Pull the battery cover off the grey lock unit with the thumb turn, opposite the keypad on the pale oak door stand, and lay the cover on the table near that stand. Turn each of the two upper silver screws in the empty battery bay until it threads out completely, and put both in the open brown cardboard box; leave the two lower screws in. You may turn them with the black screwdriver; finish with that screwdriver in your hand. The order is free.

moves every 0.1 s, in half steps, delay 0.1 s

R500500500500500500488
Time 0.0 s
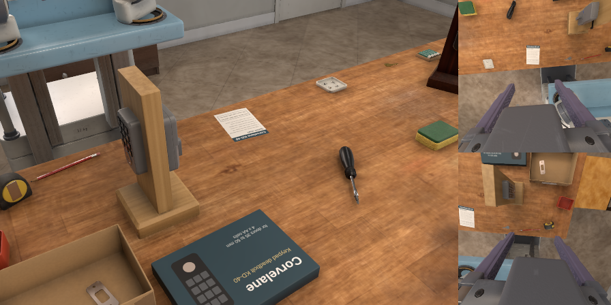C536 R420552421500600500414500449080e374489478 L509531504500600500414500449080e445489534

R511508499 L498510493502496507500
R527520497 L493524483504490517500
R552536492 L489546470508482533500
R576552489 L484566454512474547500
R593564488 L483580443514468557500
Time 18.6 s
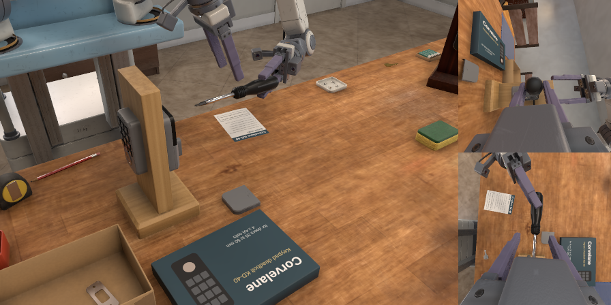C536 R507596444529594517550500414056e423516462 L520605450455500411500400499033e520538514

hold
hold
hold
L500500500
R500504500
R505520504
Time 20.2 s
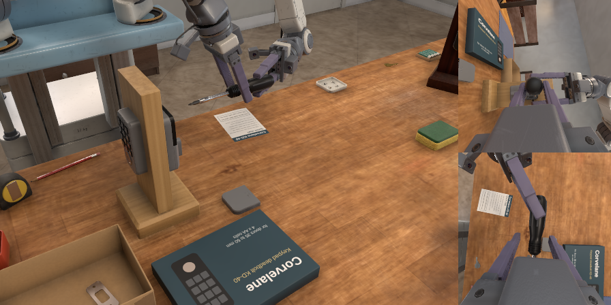C536 R510607446530594518551500414056e428521461 L519605450454500411500400500033e520537514

R500498500500500500460
R500498500500500500460
R499500502500500500476
hold
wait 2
L501500498500498500519
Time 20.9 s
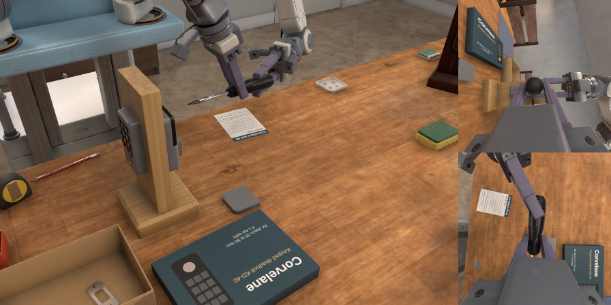C536 R510607446530594517551500414024e428521461 L519605450454500411500400500033e520537514

hold
hold
hold
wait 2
L497500500500508500500
L493500499500520500500
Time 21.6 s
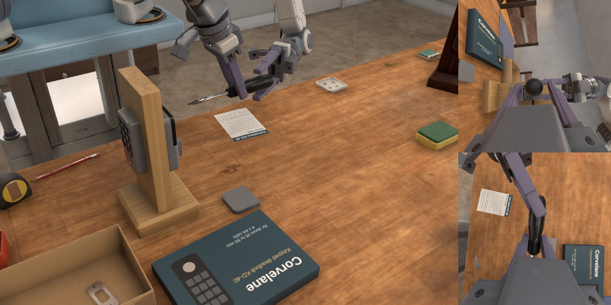C536 R510607446530594517551500414024e428521461 L519605450454500411500400500052e520537514

L490500496500538500500
L485500495500556500500
L484500497500564500500
L486500498500564500500
L487500500500556500500
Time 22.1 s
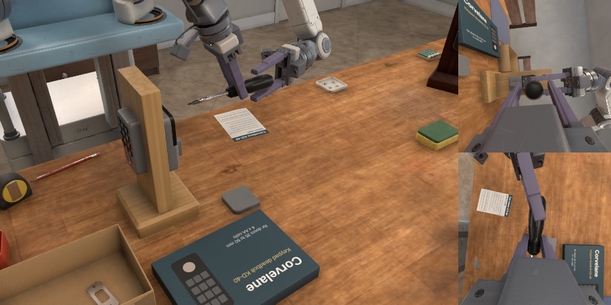C536 R510607446530594517551500414024e428521461 L517604449430500428500400500052e521546507

L492500501500546500500
L494500500500532500500
hold
L497500500500508500460
L499500502500502500460
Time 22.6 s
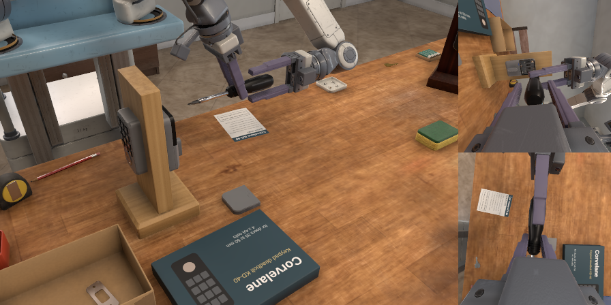C536 R510607446530594517551500414024e428521461 L516605449414500448500400500052e521553502

L500500500500502500460
L500498500500500500490
L500498500500500500490
L499498502500500500490
hold
hold
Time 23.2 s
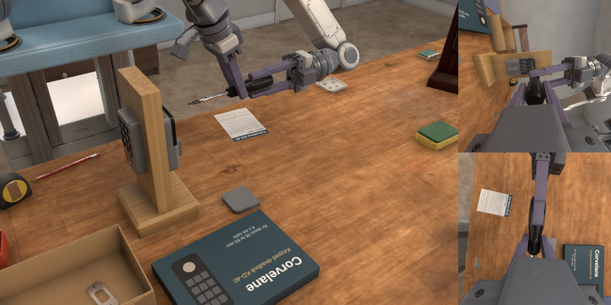C536 R510607446530594518551500414024e428521461 L516605449414501449499400500033e521553502

L500500500
hold
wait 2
R500500500500500500532
hold
hold
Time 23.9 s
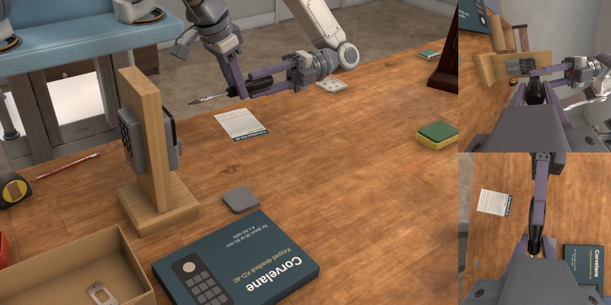C536 R510607446530594517551500414055e428521461 L516605449414501449499400500033e521553502

hold
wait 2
R495486496
R488462492
R475436483500512503500
R457418473502532510500
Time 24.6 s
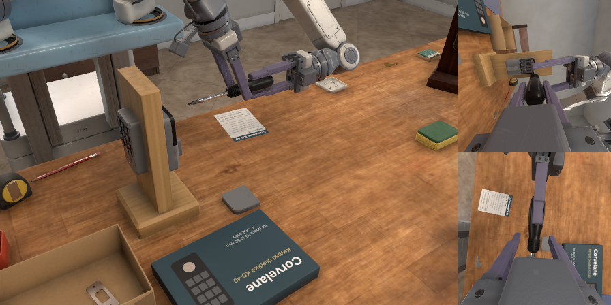C536 R509603445530594517550500413056e426519461 L516605449414501449499400500033e521553502

R444418464504556514500
R435432459504576520500
R432448460506588521500
R430458458506594524500
R430460458506598524500
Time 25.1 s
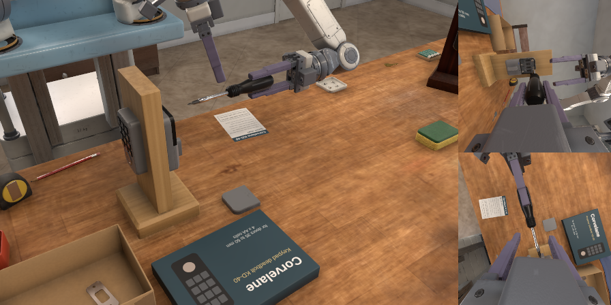C536 R497590438524597507505506400056e417509463 L516605449414501449500400500033e521554502

R430460458506598524500
R432462460506600524500 L492502501
R431462461506600524500 L479506503496500499500
R428464458505600525500 L465512504493500496500
R422464456505598525500 L454516505491500495500
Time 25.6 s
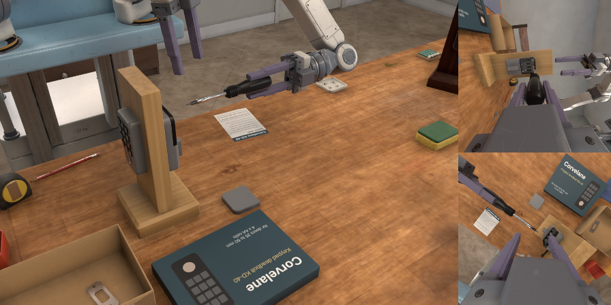C536 R484583430511599500441506419056e413506463 L513606449414500449499400501033e521552502

R408482450504584522500 L453514499493500496500
R395506441505560515500 L457508495
R402532445503534508500 L468504491
R432550462502516504500
R466558481
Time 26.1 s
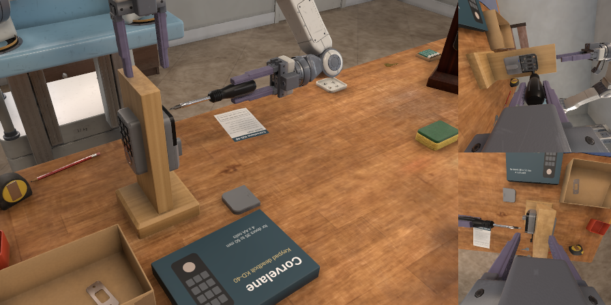C536 R466584420501600500415501448056e407503460 L506607449414500449497400505033e519549500

R487558494
R496550499
R500540500
R500528500
hold
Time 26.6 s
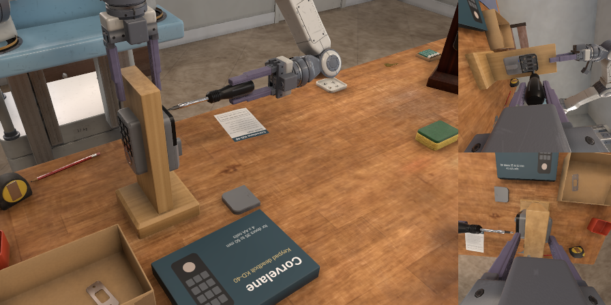C536 R465594419500600500414500449056e408505458 L505607448414500449497400505033e519549500

R500508500500500500460
R500502500500500500460
R500500500500500500460
R500500500500500500490
R500502500500500500490
R500508500500500500490
R500512500
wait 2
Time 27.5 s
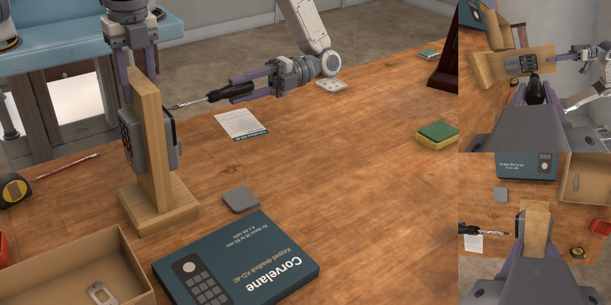C536 R465595419500600500414500449035e408505458 L505607449414500449497400505033e519549500

hold
L500498500460500476500
L500498500420500452500
L500496500387500432500
L500498500373500424500
L499498502368500420500
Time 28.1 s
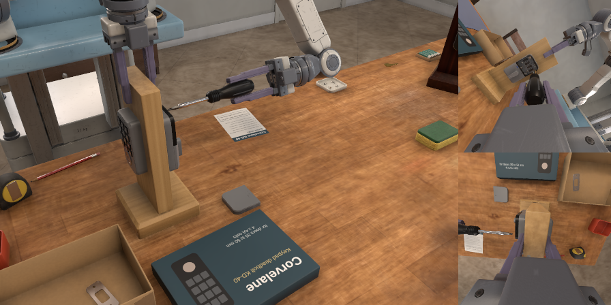C536 R465595419500600500414500449035e408505458 L505607449414500449470419550033e519549500

L499498502367500419500
L499498502367500419500
L499498502373500424500
L497498500405500444500
L495498496444500467500
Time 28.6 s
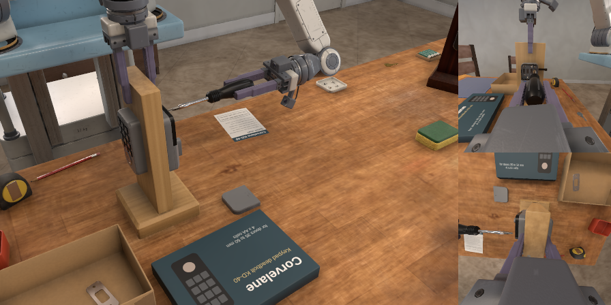C536 R465595419500600500414500449035e408505458 L505607449414500449449504586033e519548500

hold
hold
hold
hold
hold
L487500491497500497500
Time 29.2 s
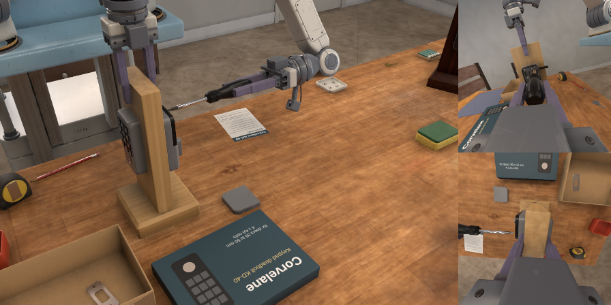C536 R465595419500600500414500449035e408505458 L505607448414500449449516585033e519548500

L473498485494500498500
L469498481
L472498484
L476500485498500499500
L479500487
